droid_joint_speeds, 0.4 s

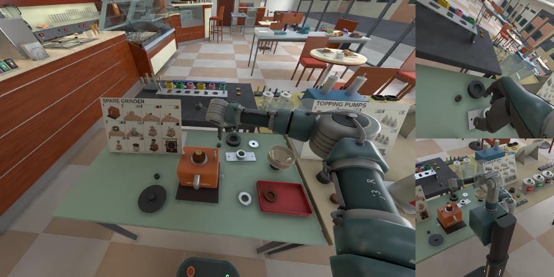R joints 91 21 -100 88 53 -86 101, 630 -25 158, 1 1 -100, 87 -49 0, 33, tips 15 11 124, 15 75 125, 6 43 75, -10 40 66, -21 39 60. Torso joints 689. Base. Head 6 46. Camera 135 6 631, 69 7 -72, 10 -99 0

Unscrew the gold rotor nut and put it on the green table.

[-0.02, -0.49, 0.30, -0.05, 0.43, -1.11, 1.26, 0.82, 0.001, 0.014, -0.001, 0.000, -0.014, -0.002, 0.000, 0.000, 0.000, 0.000, 0.000, 0.000, 0.000, 0.001, -0.003, 0.005, 0.000, 0.000, 0.000, 0.00, 0.00]
